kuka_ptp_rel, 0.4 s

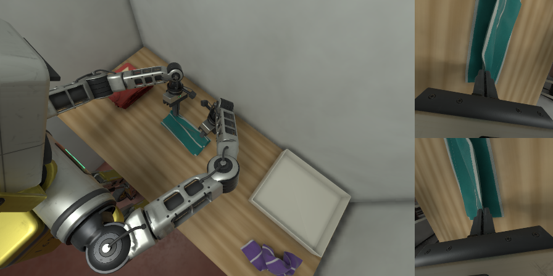R joints 85 20 -111 59 -63 80 -54, 485 -127 843, -35 15 -93, 93 -3 -36, 2. L joints 60 9 -58 55 -107 99 -51, 485 42 842, -32 -23 -92, -95 4 32, 2. Torso joints 423. Base. Camera 216 -298 1653, 31 17 -94, 64 -77 8

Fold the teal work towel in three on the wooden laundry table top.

R: PTP_REL {A1 -3.83, A2 -4.87, A3 0.48, A4 -11.11, A5 1.21, A6 3.17, A7 -5.29}
R: GRIP(3.6)
L: PTP_REL {A1 1.84, A2 -4.84, A3 -0.81, A4 -13.51, A5 0.35, A6 -1.43, A7 -7.00}
L: GRIP(3.9)
